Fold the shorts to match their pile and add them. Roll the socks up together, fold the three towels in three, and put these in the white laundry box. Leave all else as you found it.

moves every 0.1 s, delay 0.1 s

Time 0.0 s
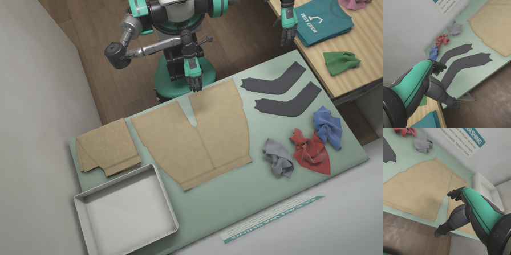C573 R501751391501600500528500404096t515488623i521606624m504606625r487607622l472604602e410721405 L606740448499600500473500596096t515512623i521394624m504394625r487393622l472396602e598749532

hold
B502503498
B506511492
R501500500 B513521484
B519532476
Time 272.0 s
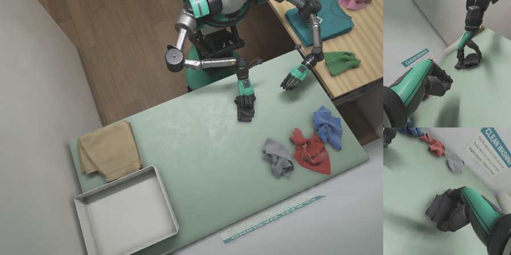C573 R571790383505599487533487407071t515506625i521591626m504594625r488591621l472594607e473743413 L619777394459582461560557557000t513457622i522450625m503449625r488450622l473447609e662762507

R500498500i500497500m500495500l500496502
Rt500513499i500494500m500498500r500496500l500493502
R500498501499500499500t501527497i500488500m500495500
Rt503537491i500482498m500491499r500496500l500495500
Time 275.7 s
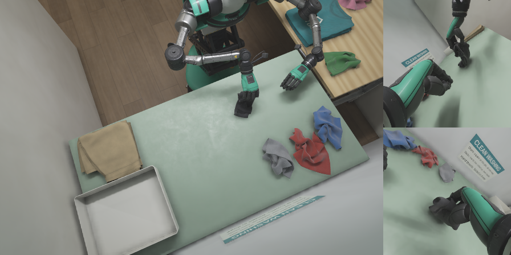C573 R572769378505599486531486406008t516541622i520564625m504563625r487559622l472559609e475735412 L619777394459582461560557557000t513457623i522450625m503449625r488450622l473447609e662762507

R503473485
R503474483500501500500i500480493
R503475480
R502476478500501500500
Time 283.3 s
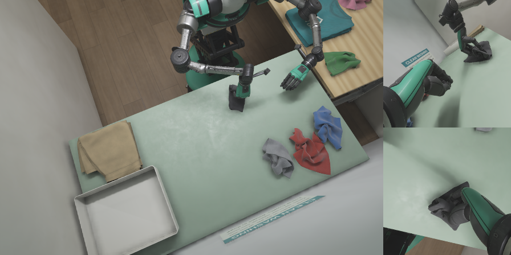C573 R563786394487583555520556420008t516539623i521562625m503561625r487558622l472558609e482741411 L619777394459582461560557557000t512457623i522450625m503449625r488450622l473447609e663762507

R495499494494514500500r501497500
R495499494494516500500
R497499495493513499500t503527487i500483494m500491497r500499499l500501500
R499500496490507499500t501512495i500492497m500498498r500504499l500506500
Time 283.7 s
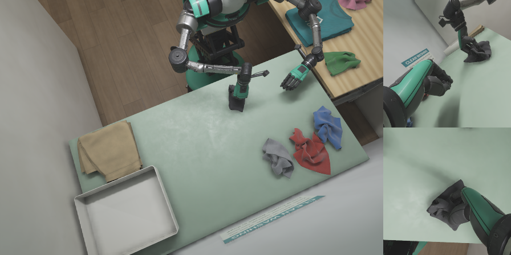C573 R562786392496586551506551414008t516538623i520561625m504561625r487557623l472557609e479741411 L619777394459582461560557557000t512457623i522450625m503449625r488450622l473447609e663762507

R500500498488501500500t500494501i500503500m500504500r500508499l500509500
R500500499488500500500t500487501i500506500m500506500r501509499
R500500498489500500500t500487501i500506500m500506500r500508500l501508500e496495501
R500500498489500500500t499489501i500505500r500504500
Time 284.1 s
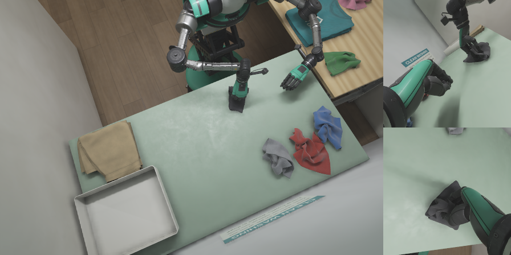C573 R562786390499592539502539408014t515535624i521564625m504564625r487563622l472564609e477741412 L619777394459582461560557557000t512457623i522450625m503449625r488450622l473447609e663762507

R500500498489500500500t499495500r500503500l500505500
R500501498491500500500t500494500i500507500m500506500r500507500l500508500
R500500496492500500500t500494500i500507500m500507500r500508500l500509500
R500500496492500500500m500506500
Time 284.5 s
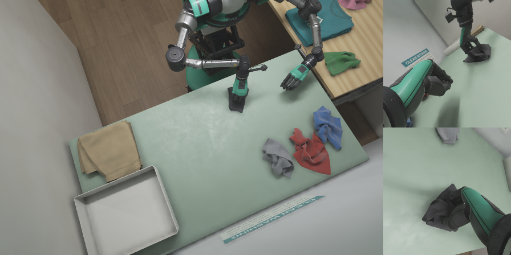C573 R562787388500597523501523403034t515522624i521571625m504571625r488571621l472573609e475739412 L619777394459582461560557557000t512457623i522450625m503449625r488450622l473447609e662762507

R499500497492500500500t500498500
R500500499493500500500
R500497499494500500500t500496500i500504500m500504500r500504500l500504500
R500491501495500500500
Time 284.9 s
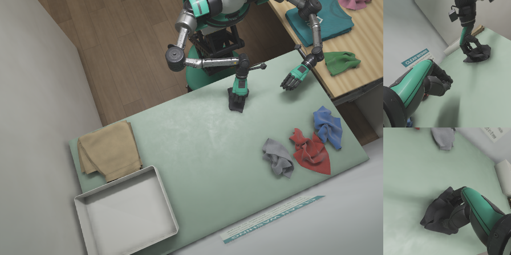C573 R562787387500599513501513401044t515517624i521576625m504576625r487577622l473579609e475739412 L619777394459582461560557557000t512457623i522450625m503449625r488450622l473447609e662762507

R499486501495500500500
R500482502496500500500
R500483506495500500500t500502500i500499500m500499500r500495500l500496500
R500488511494500500500t501515498i500493499m500496499r500494500l500494500
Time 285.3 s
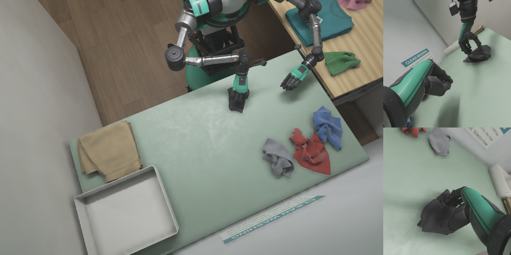C573 R562782387500600505501505400052t515514624i521580625m504580625r487581622l473583609e475738412 L619777394459582461560557557000t512457623i522450625m503449625r488450622l473447609e662762507

R500493518493500500500t500503500i500498500m500498500r500498500l500499500
R499495525494500500500t500504500i500498500m500499500r500499500l500499500e502495500
R499496523495500500500t500496501m500498501
R500498513i500499500
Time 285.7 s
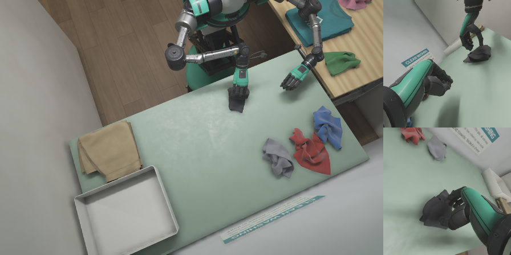C573 R562778393500600496501496400042t515520624i521577625m504578625r487577622l473579610e475736412 L619777394459582461560557557000t512457623i522450625m503449625r488450622l473447609e662762507

Rt500498500i500499500m500498500
hold
hold
R499506503497498500500t500499500i500501500m500501500r500501500l500501500
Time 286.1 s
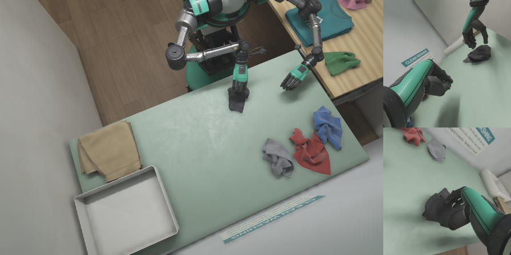C573 R562778396501600494501494400042t515518625i521576625m504575625r487576622l473578609e476736412 L619777394459582461560557557000t512457623i522450625m503449625r488450622l473447609e662762508

R498512505494497500500
R497515506492496500500
R498514505492496500500
R498514504492496500500
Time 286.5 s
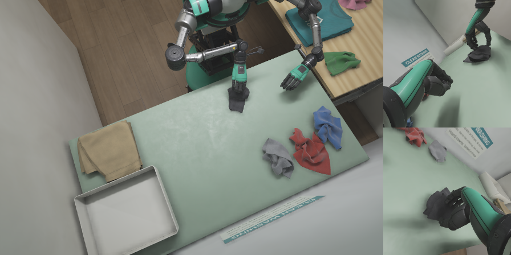C573 R561781397501599488504488401043t515518624i521576625m504576625r487577622l473579609e475738412 L619777394459582461560557557000t512457623i522450625m503449625r488450622l473447609e662762508

R498513503492497499500t500501500r500498500l500498500
R499512502494498499500t500501500i500499500r500499500l500499500
R500511501
R500510500498500500500
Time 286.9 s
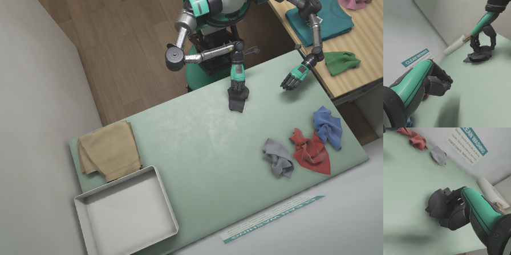C573 R561787398502597476509476403043t515518624i521576625m504576625r487576622l472578609e473740413 L619777394459582461560557557000t512457623i522450625m503449625r488450622l473447609e662762508

R500509500498500500500t500501500i500498500m500498500r500499500l500498500e502501499
R500506500497500500500t500505499m500499500r500495500l500495500
R500502499497500500500t501514497i500493499m500497499
R500501498498500500500t502525494i500487498m500493499r500496500l500496500
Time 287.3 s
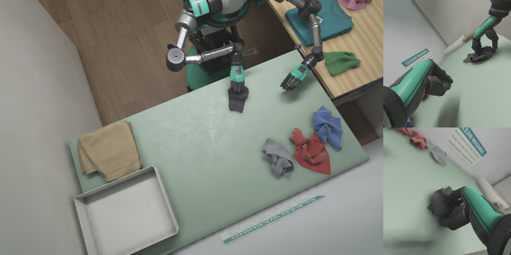C573 R561790398502596474509473404041t515519624i521575625m504576625r487575622l472577609e474741412 L619777394459582461560557557000t512457623i522450625m503449625r488450622l473447609e662762507

R500501498498500500500t503530490i499483496m500490498r500497500
R500501498498500500500t502523491i499484496m500490498r500496500l500496500
R500501499498500500500t501511496i500489497m500493499r500495500l500494500
R500501498500500500500t500504500i500491499r500495500l500494500
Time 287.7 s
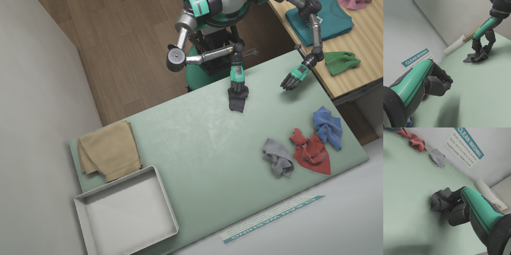C573 R561790397503595469509469405006t517545618i520565624m504567623r488568621l472571609e475742412 L619777394459582461560557557000t512457623i522450625m503449625r488450622l473447609e662762507

R499500498502500500500t500502500i500492499m500496500r500496500l500495500
R499499497504500500500t500501500i500493499r500496500l500496500
R500499497504500500500t500502500m500497500r500496500l500497500
R500500497505500500500t500502500i500495499
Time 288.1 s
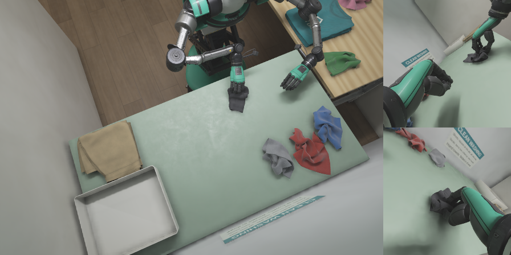C573 R561790396503595470509469405006t517543620i521563624m504564624r488564622l472565610e474741412 L619777394459582461560557557000t512457623i522450625m503449625r488450622l473447609e662762507

R500500497505500501500t500506498i500494498m500497499l500499500
R500499496506500501500t501514495i499489497m500495499r500498500l500498500
R500499496506500500500t502518492i499487495m500494498
R500499496507501500500t502521490i499485495m501493498
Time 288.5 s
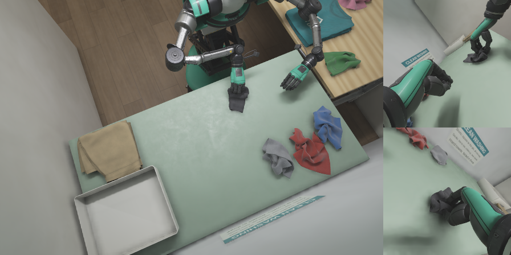C573 R561790395502597477510477403005t516542621i521561624m504562624r487560622l472562610e473741413 L619777394459582461560557557000t512457623i522450625m503449625r488450622l473447609e662762507

R500499496508500501500t502522489i500484494m501492498r500498500l500499500
R500499497508500501500
R500499497506500501500t502523489i499483494r500498500l500498500
R500500498503500500500i498482494m500492497
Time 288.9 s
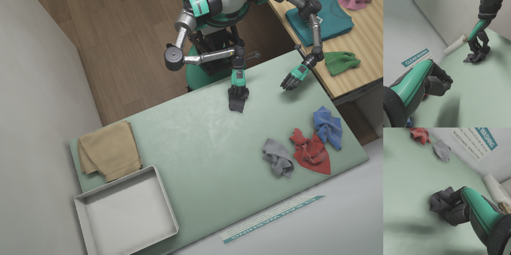C573 R561789394501599487509487401003t517543621i522561625m504561624r487558622l472560609e472740413 L619777394459582461560557557000t512457623i522450625m503449625r488450622l473447609e662762507

Rt502523488m500491497r500498500
Rt503524488i500481493r500498500l500498500
R499500499m500491497r500498500
Ri499480492
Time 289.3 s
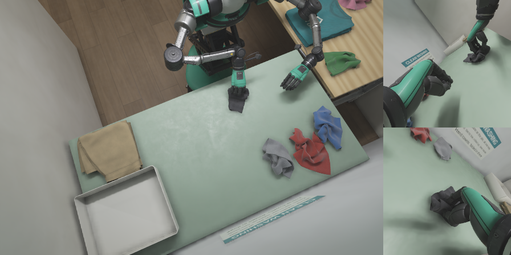C573 R561789394501599489510489401003t517543621i521561625m504560625r487557622l472558610e472740413 L619777394459582461560557557000t512457623i522450625m503449625r488450622l473447609e663762508

R500499500501500500500t502525487m501490496r500498499l501499500
R501493504506501501500
R501487507511502501500
R501484506513502501500r500499500e503490499
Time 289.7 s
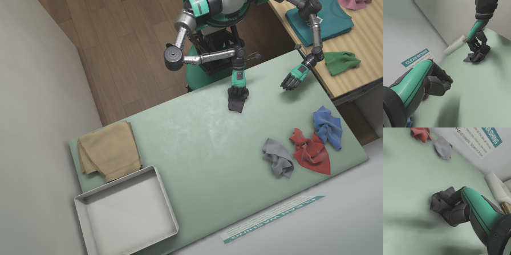C573 R561788394501600493509493401002t516543622i519561625m504559625r487555622l473557610e472740413 L619777394459582461560557557000t512457623i522450625m503449625r488450622l473447609e662762507

R500485504514502501500
R500486501513503500500
R500488499513504500500
R501490497512504500500
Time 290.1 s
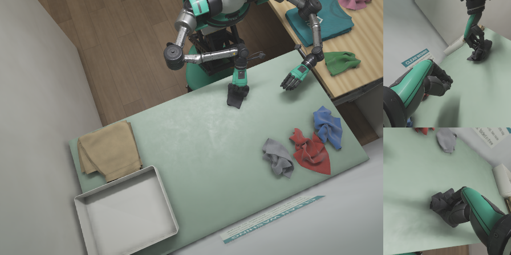C573 R561782397500599512506512401002t516543622i519561625m504559625r487555622l473557610e473736413 L619777394459582461560557557000t512457623i522450625m503449625r488450622l473447609e662762508

R500492496512504501500t503526486
R499494495511505501500
R499495494511505500500
R499498490512505499500
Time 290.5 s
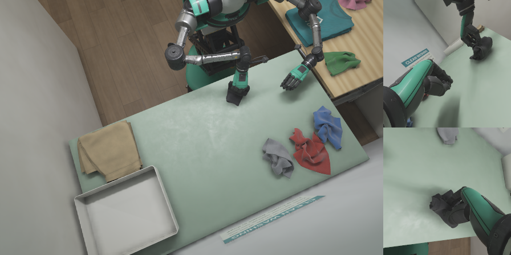C573 R561778396500596528500528404002t516542622i519561625m504559625r487555622l473557610e475736412 L619777394459582461560557557000t512457623i522450625m503449625r488450622l473447609e662762508

R498500486512506499500l500499500
R498501482512507499500
R498501480511507499500
R498503480509506499500
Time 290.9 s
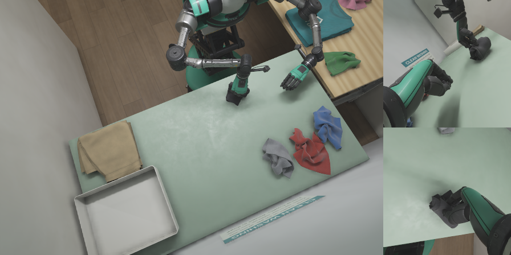C573 R561778392503591542493542410003t516542622i519561625m504559625r487555622l473556610e477737411 L619777394459582461560557557000t512457623i522450625m503449625r488450622l473447609e662762508

R498506482506505499500
R497510484505505499500
R497511485504504499500
R499508490503502499500
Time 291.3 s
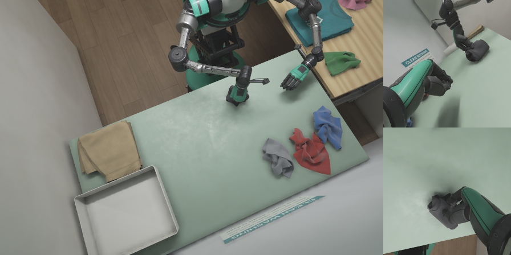C573 R560780384509584553486554417003t516542622i519561625m504559625r487555622l473556609e480739411 L619777394459582461560557557000t512457623i522450625m503449625r488450622l473447609e662762508

R500503497501501500500
hold
hold
hold
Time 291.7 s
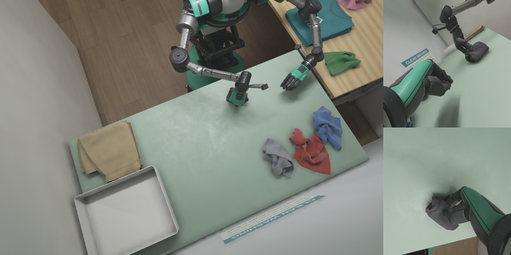C573 R560783382511582556485557419003t516542622i519561625m504559625r487555622l473556609e480740411 L619777394459582461560557557000t512457623i522450625m503449625r488450622l473447609e662762508

hold
R500501500497500500500
R500502500495501501500e497496501
R500503501494502501500
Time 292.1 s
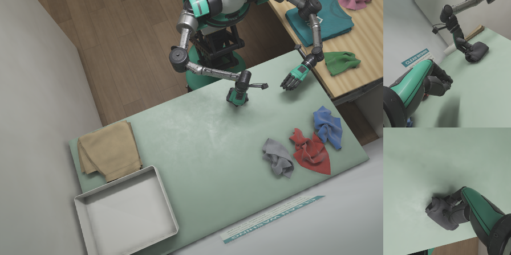C573 R560783382510584553484554417003t516542622i519561625m504559625r487555622l473556609e480740411 L619777394459582461560557557000t512457623i522450625m503449625r488450622l473447609e662762508

R500502501493501501500t503526487
R500503500491501502500t502517492i501486495m500495498r500503500l499504500
R500501499488500503500t500499500i502498499m500503500r500509500l499509500
R500501499487500503500t499486502i502505500m500508500r500511500l500512500
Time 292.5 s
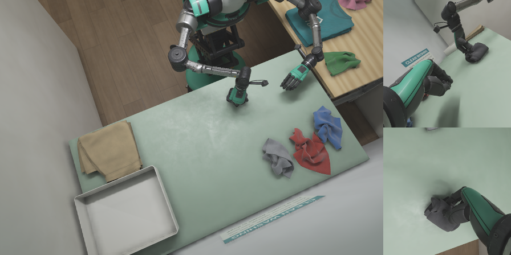C573 R560784381509590543482544412003t516542622i520561625m504560625r487557622l472558609e479738411 L619777394459582461560557557000t512457623i522450625m503449625r488450622l473447609e662762508

R499500498487500503500t499483502i501507500m500508500r500509500l500510500
R499500498487500503500t499484502i500507500r500505500
R499500498487500503500t500494501i500502500m500501500r500501500l500501500
R500500498489500502500t500495500i500505500m500504500r500506500l500505500
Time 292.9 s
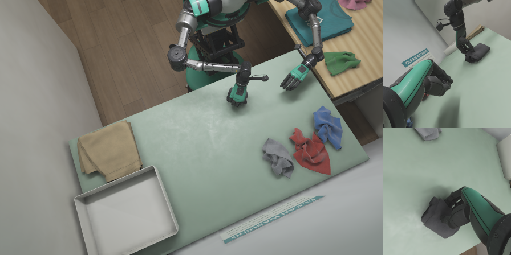C573 R560785380505597525480526405028t515525624i521568625m504568625r487567622l472569610e478738411 L619777394459582461560557557000t512457623i522450625m503449625r488450622l473447609e662762508

R499501497491500502500t500493500i500508500m500509500r500510500l500510500
R499501497492500502500
R499500497492500502500
R500500498493500501500m500501500
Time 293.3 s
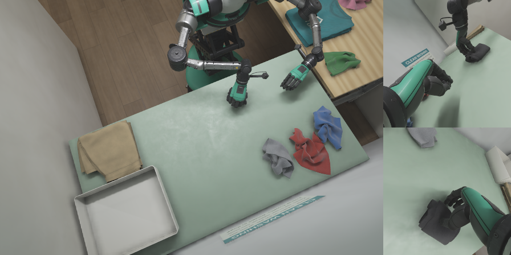C573 R559785378503599514480514403041t515519624i521575625m504575625r487576622l472578610e478737411 L619777394459582461560557557000t512457623i522450625m503449625r488450622l473447609e662762508

R500499499493500501500t500498500i500502500m500501500r500501500l501501500
R500493500494500501500t500492500i500507500m500507500r500507500l501507500e500494500
R500486501496500501500t500490500i500508500m500508500r500508500
R500482502497500501500l500505499
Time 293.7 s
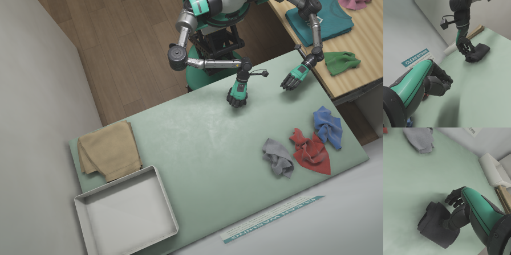C573 R559783377501600503480503402052t515513624i521580625m504581625r487581622l473584610e478737411 L619777394459582461560557557000t512457623i522450625m503449625r488450622l473447609e662762508

R500481502498500501500t500499500i500501500m500501500r500501500l500500499
R500484503t500496500i500505500m500505500r500505500l500502500
R501489504499500500500t500491500i500510500m500510500r500510500l500507499
R501493505t500489500i500512500m500512500r500512500l500508498
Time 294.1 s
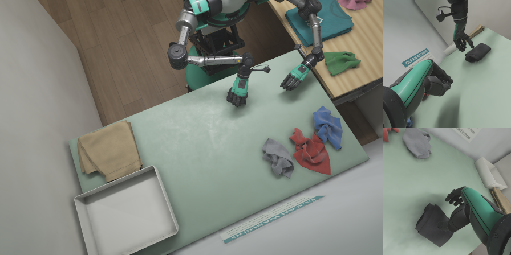C573 R559777378500600501480501402065t515507625i521586625m504587625r487587622l473588609e478734411 L619777394459582461560557557000t512457623i522450625m503449625r488450622l473447609e662762508

R501494507l500507497
R502495509499500501500m500503500l500505498
R502496510
R502497511
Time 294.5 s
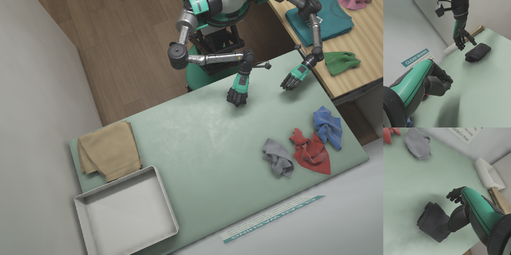C573 R560774381500600499480499402084t514497624i521596625m504596625r487597622l472597606e479733411 L619777394459582461560557557000t512457623i522450625m503449625r488450622l473447609e662762508

R502498511
R502499508
hold
hold
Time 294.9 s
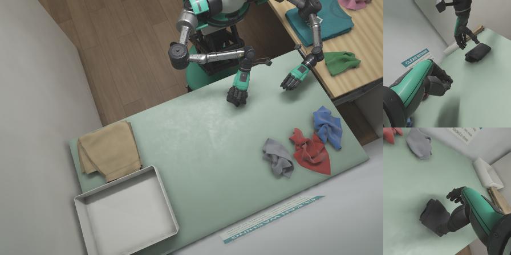C573 R561774384500600499480499402084t514497624i521596625m504596625r487597622l473597606e480733411 L619777394459582461560557557000t512457623i522450625m503449625r488450622l473447609e662762508

hold
R499508503499504500500t501496500i500504500m500504500r500504500l500503498
R499516505498508500500e506504498
R500521506499511500500e509504498
R500520504499510500500t500501500i500499500m500499500r501499500l499502499e510502498
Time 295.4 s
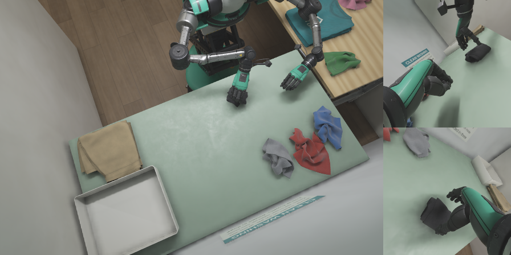C573 R560776385499600498476498403089t515495624i521599625m504598625r487599622l473597606e481734411 L619777394459582461560557557000t512457623i522450625m503449625r488450622l473447609e662762508

R500520502499506501500m500499500e507503499
R499523501r500499500e503507499
R500523501500501500500e501508500
R499523501t500502500i500498500m500497500r500498500l500501500
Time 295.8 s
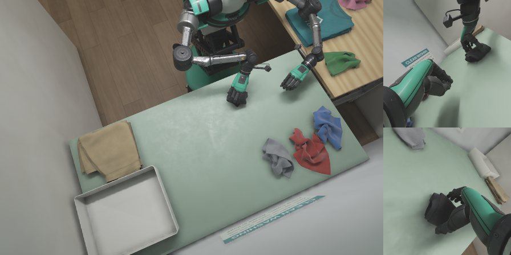C573 R561786386498600496466496406089t515495625i521599625m504599625r488600622l473597606e484735410 L619777394459582461560557557000t512457623i522450625m503449625r488450622l473447609e662762508

R500513500499500500500t500506501i500496501m500498500r500494500l500498501
Rt500502500i500498500m500498500r500499500l500499501
Rt500503500i500498500m500499500r500495500l500497501
Rt500515501i500492501m500495500r500496500
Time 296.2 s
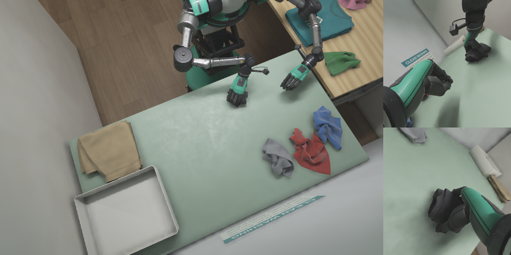C573 R560792386498600496465496406083t515499625i521596626m504597625r487596622l473595607e484738410 L619777394459582461560557557000t512457623i522450625m503449625r488450622l473447609e662762508

Rt501531499i499484501m500490500r500495500l499499501
Rt502536496i499480500m500488499r500496500l499500500
Rt502528494i500482498m500489499r500494500l499497501
Rt501518494i500484497m500486499r500493500l500496501
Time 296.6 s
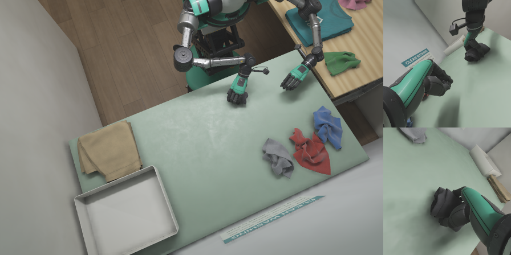C573 R560792386498600496465496406044t516525625i520581626m504588625r488591622l472591608e484738410 L619777394459582461560557557000t512457623i522450625m503449625r488450622l473447609e662762508

R500500500499500500500t500501499i500494499m500493500l500498500
Rt499488502i500501500m500496500r500493500l500494500
R500499501t498474504i501512501m500506501r500499500l500498500
Rt498483503i501505501m500499501r500493500l500494500
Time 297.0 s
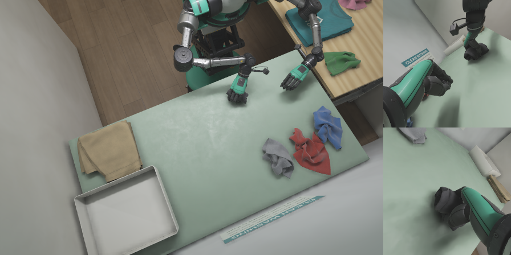C573 R560792386498600495465495406025t517534622i520571625m504577624r488583622l472586609e484738410 L619777394459582461560557557000t512457623i522450625m503449625r488450622l473447609e662762508

Rt499485501i500507500m500503501r500500499l500499500
R500499500t500497500i500501500m500499500r500498500l500498500
Ri500501500
R500499500499500500500t500504500i500497500m500497500r500497500l500498500
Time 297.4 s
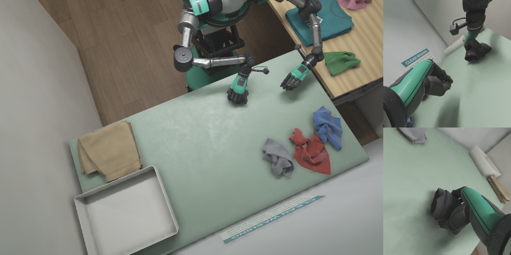C573 R560792386498600495465495406051t515514624i521580626m504579625r488580622l472582609e484738410 L619777394459582461560557557000t512457623i522450625m503449625r488450622l473447609e662762508

Rt500507500m500498500r500494500l500494500
R500499501t501519497i500490499m500495499l500494500
R500499501499500501500t503531492i500484497m500491498r500495500l500495500
Rt503533489i499481496m500489498r500495500l500495500
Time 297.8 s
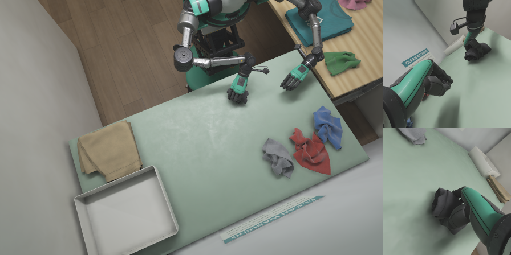C573 R560791386498600494465494406032t516527623i521573625m504575625r488574622l472576609e484738410 L619777394459582461560557557000t512457623i522450625m503449625r488450622l473447609e662762508

R500499500t502522492i499486496m500490498r500493500l500493500
Rt501509497i500490498m500493499r500492500l500492500
R500498500499500500500t500504499i500491499m500495500l500494500
Rr500495500l500496500
